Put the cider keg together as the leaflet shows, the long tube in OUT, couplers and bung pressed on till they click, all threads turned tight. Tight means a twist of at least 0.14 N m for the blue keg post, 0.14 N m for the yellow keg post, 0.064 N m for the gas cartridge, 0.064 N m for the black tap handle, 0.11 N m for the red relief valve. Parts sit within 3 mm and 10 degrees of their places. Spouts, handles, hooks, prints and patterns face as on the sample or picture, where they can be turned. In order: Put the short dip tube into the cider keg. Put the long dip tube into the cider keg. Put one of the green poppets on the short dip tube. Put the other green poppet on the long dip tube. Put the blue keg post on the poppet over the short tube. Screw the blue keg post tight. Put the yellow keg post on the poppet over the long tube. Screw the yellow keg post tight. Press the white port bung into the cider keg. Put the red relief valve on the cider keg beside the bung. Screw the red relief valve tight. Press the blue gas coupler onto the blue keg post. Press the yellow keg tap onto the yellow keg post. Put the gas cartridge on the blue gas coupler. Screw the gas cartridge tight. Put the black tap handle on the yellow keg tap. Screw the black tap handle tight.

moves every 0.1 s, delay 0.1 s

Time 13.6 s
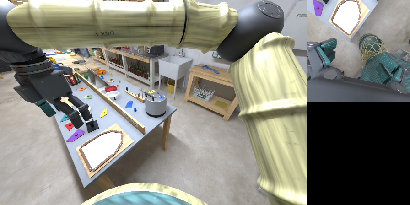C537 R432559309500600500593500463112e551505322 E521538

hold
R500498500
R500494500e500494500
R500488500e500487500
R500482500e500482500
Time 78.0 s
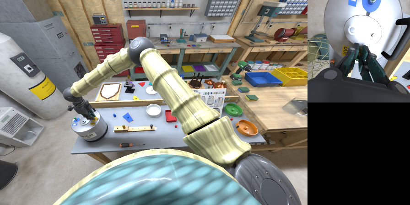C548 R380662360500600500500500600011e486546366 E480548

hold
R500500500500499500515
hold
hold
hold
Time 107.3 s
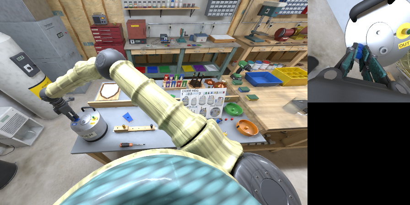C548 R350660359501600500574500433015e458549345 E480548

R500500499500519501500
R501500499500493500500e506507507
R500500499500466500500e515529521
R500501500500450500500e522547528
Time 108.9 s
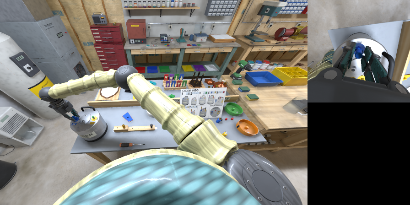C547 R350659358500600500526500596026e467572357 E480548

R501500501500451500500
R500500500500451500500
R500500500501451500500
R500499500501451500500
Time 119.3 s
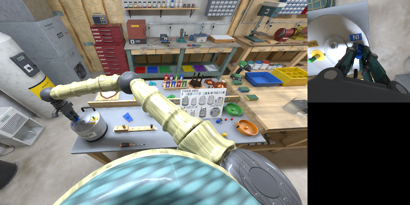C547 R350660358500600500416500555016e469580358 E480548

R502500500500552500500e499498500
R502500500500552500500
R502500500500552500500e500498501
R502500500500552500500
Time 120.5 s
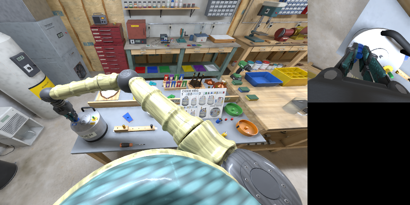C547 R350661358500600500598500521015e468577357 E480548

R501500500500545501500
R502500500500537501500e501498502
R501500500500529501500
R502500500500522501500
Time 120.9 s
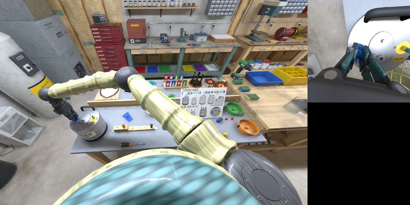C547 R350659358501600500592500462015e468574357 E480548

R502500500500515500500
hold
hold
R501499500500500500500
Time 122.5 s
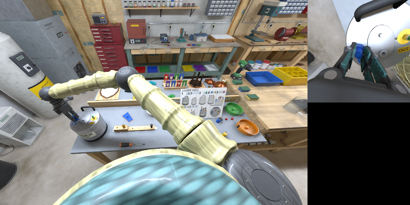C547 R350659359500600500586500448031e467573357 E480548

hold
hold
R501487499500499500500
R504473499500496500512
R518470498501491500500e520480514
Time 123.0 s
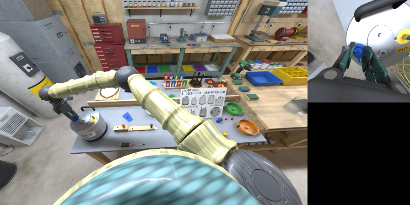C548 R350657358500600500586500449030e468572357 E480548

R533476497500487500500e532481522
R545488498499486500500e542486527
R552498498500485499500e546490527
R554504497500485499500e547492525
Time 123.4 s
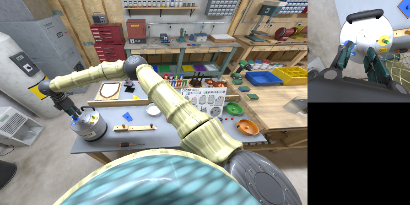C548 R365647357499600501594501467042e486562369 E480548

R554505496499485499500e548496523
R554505496499484499500e547496520
R555506497499484499500e548496518
R554508496499485499500e545497515
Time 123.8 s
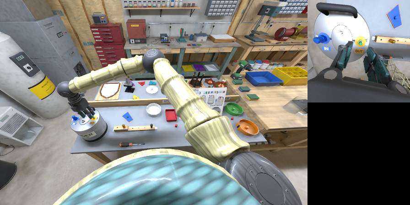C547 R386648356499600501599501487042e502560376 E480548

R553509496500485499500e544501513
R553511496500485499500e544501511
R553513497499485499500e546503510
R553514497499485499500e546503508
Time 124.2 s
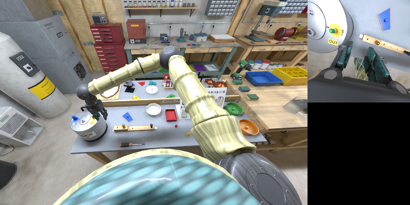C547 R410652354499600501599501511042e522559382 E480548

R552514497500485499500e545504506
R552514496500485499500e545503504
R552513496500485499500e545501502
R552513497500485499500e544502500
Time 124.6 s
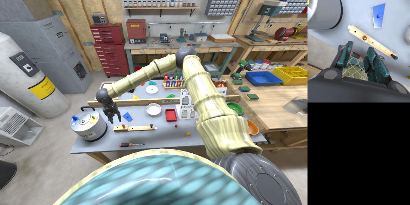C548 R433658353499600501594501533042e543561385 E480548

R552513497500485499500e547503499
R552514496500485499500e547504497
R552514496499485499500e548502495
R551513497499485499500e548502493
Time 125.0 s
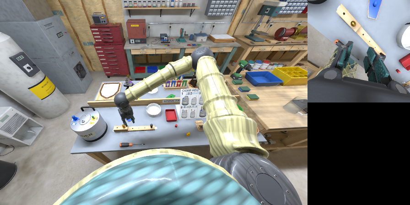C548 R459665351499600501582500557042e569562383 E480548

R551512497500485499500e547504490
R552513496500485499500e549504488
R551513497500485499500e549503486
R551513497500485499500e547503483
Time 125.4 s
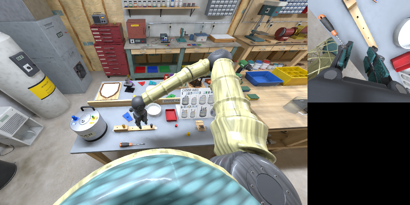C548 R479670350500600500569500572042e586564380 E480548

R551514496500485499500e550502481
R551512497500486500500e549501477
R551512497500486499500e551504474
R552513496501485499500
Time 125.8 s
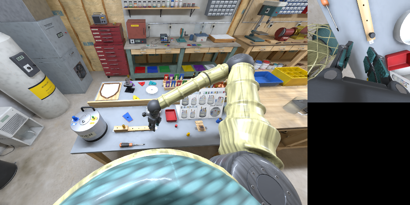C547 R505677348499600500548500588042e614566368 E480548

R552513497501485499500
R551513497500485499500
R551513496500485499500e550507459
R551512496500485499500e550510454
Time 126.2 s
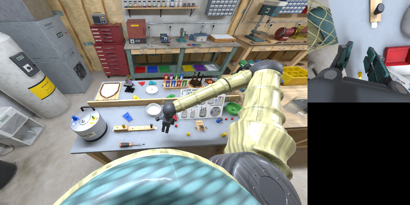C548 R528682347500600500527500596042e637568351 E480548

R552513496500485499500e549512449
R551513497500485499500
R551512497500485499500
R548512497501486499500
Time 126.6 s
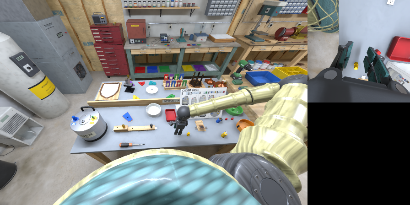C548 R548687345500600500507500600042e653572333 E480548

R544511497501487499500
R536509498500490499500
R526506499500493499500
R512503499500496499500
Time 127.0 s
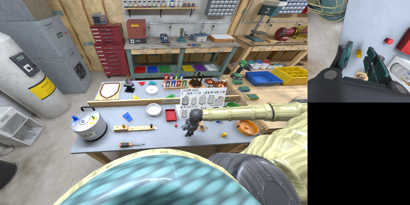C547 R567692344500600500487500599042e668580307 E480548

R503501500
hold
R499499500500500500500
hold
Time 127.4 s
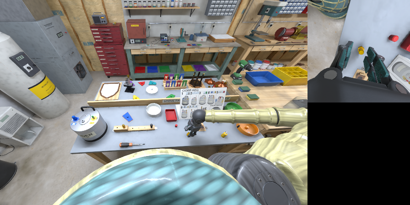C548 R571693344500600500484500599042e670581302 E480548

R500501500
R503508505
R505515509
R505520509
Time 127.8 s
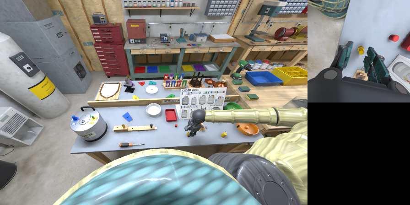C547 R572694345500600500484500599042e670581303 E480548

R504523507
R502520503
R500514501501500500468
R499508499
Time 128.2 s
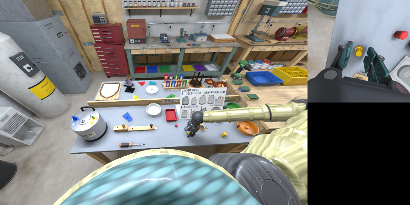C548 R573704348500600500484500599042e666579311 E480548

R500504499500500500500
hold
R500501500
R500501500500500500493
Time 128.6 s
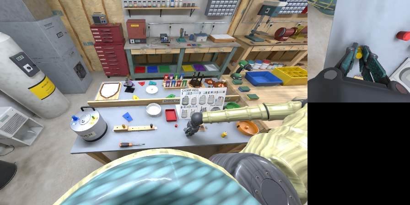C547 R573706348500600500484500599015e665578313 E480548

hold
R500499500
R498487500500496500500
R493474500500492500500
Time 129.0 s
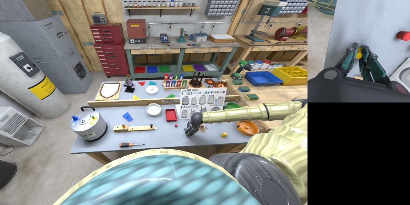C547 R573706348500600500484500599015e665579313 E480548

R477471500500488500500
R460474501500485499500
R450479503500484499500e469479558
R447484504500484500500e461482560
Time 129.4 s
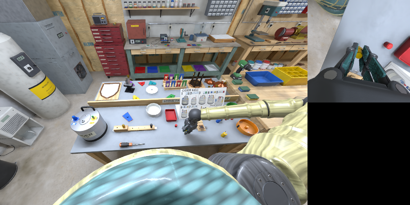C547 R563695348500600500467500594015e662576318 E480548

R446485501500484500500
R448485501500484501500
R448486503500484501500
R447486503499484500500e448485547
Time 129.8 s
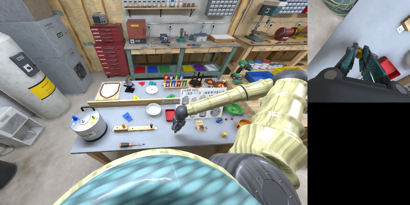C547 R538687350500600501442500581015e637565351 E480548

R447485502499484500500
R447485502500484501500
R448485503501484501500e446486532
R448485502500484500500e447489528
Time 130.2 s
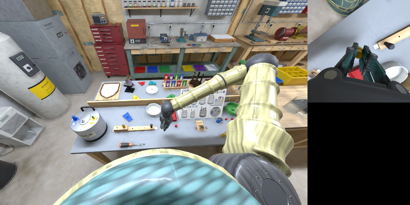C548 R518682350500600500426500567015e618560364 E480548

R448485502500484500500
R448486503500484501500
R448485502500484501500e449487517
R448485502500484500500e448491514
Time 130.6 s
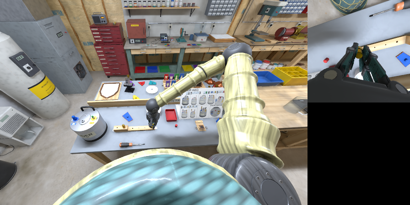C548 R495675352500600500411500546015e593553376 E480548

R449486502500484500500e449491511
R448486503500484501500e450491508
R448485503500485501500e452492506
R448485502500485500500e454494505
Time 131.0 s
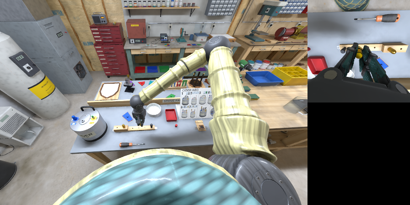C548 R472669353500600500403500523015e570548381 E480548

R448486502500484500500e454495503
R449486502501484501500e457497501
R449485502501484501500e459499500
R449486502500484501500e458499498
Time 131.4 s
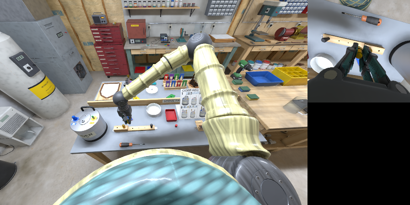C548 R446662354501600500400501496015e545546382 E480548

R448486503500484500500e458499497
R448486503500484500500e460501496
R448486502500484501500e458502494
R449486502501484501500e460503493
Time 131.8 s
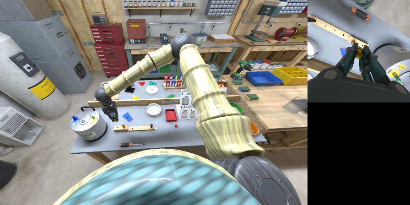C547 R425657356501600500403501474015e531546381 E480548

R448485502501484501500e460505492
R449486502500485500500e460506491
R451487503501485500500e462506490
R455489502501486501500e464505489
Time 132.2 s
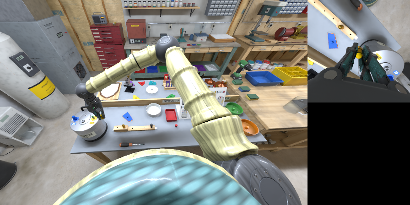C547 R400650357501600500414501449015e508549377 E480548

R465493502500488501500e472506491
R476497501500491501500e482506494
R488500501e491504497
R497500500501499500500e497502499
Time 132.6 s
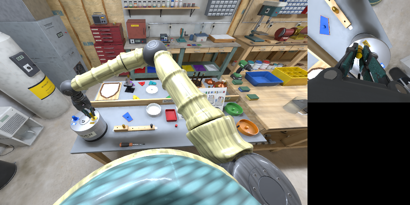C547 R387647358500600500423500436015e500551374 E480548

Re501499500
hold
R500500501
R497503506
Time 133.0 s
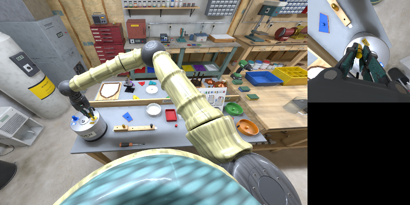C547 R386647357500600500423500436015e499551374 E480548

R495506510
R497512507
R499516502
R500513500
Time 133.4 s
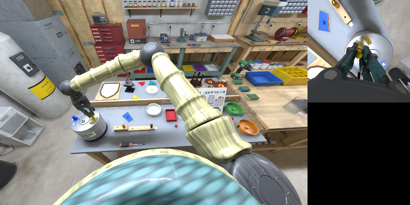C548 R384650360501600500423501436015e497553373 E480548

R500508500e499508501
R500504500
hold
hold
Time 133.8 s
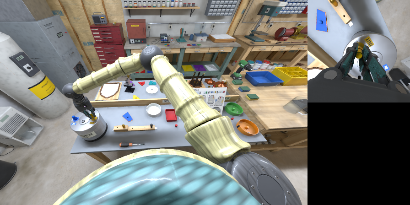C547 R384655361500600500423501436015e497556374 E480548

hold
R500500499
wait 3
R500501499500494500500
R500502499500488500500
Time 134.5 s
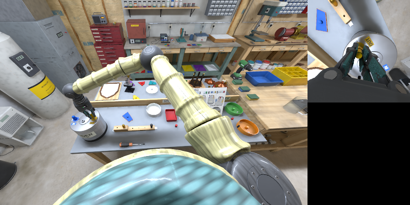C547 R384655361500600500424501435015e497557374 E480548

R500502499500484500500
R500502499500484500500
R500505499500490500500e500507501
R500507499
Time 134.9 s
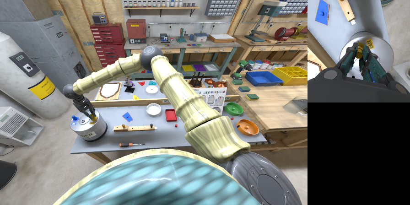C547 R384655360500600501440501420015e497557374 E480548

R500508499
hold
hold
R500503499499508499500
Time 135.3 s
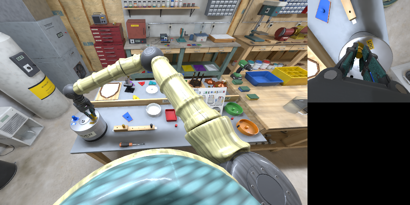C547 R384655361499600501441500419015e497558374 E480548

R500499499499515500500
R500499500500518500500e500498500
R500500500500517500500
R500501500500505500500
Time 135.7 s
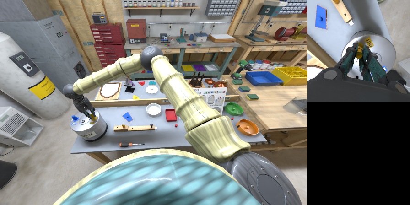C547 R384656360500600500425500433015e497557374 E480548

R500501500500492500500
R500502500500487500500
R500503499500487500500
R500505499500486500500e500507501
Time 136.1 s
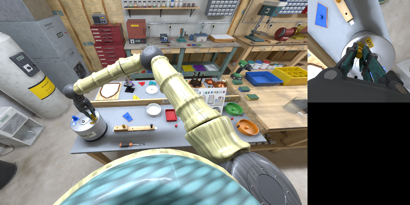C547 R384656360499600501434500425015e497557374 E480548

R500507499500487499500e500510501
R500508499499492499500e500509501
hold
hold
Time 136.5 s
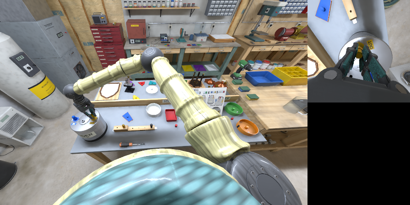C547 R384656361499600500444500417015e497559374 E480548

hold
R500503499500507499500
R500499499500515499500
R500499499499518499500
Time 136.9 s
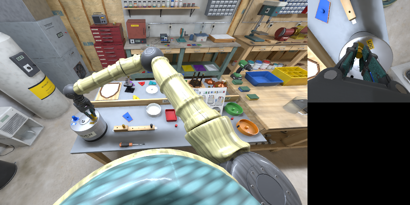C547 R384656360500600501435500424015e497557374 E480548

R500500500500516500500e501499500
R500501500500505500500
R500501500500493500500
R500501500500487500500
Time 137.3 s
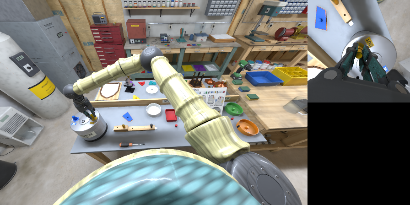C547 R384656360500600500428500431015e497557374 E480548

R500501499500486500500
R500503499500487500500
R500505500500488500500e501506501
R500503500500492500500e501505501
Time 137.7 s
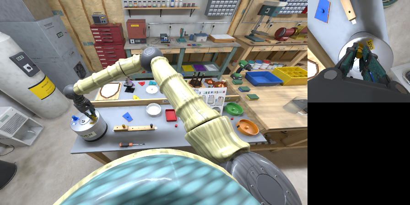C547 R384657360500600501443500418015e497558374 E480548

hold
hold
R501501499500522500500e500499500
R501501499500543500500
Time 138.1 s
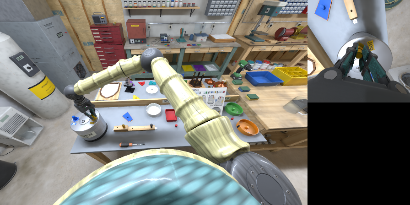C547 R384657360500600500444500417015e497559374 E480548

R501501499500551500500e496491497
R501501499500551500500
R501501499500551501500e498493498
R501501499500552501500
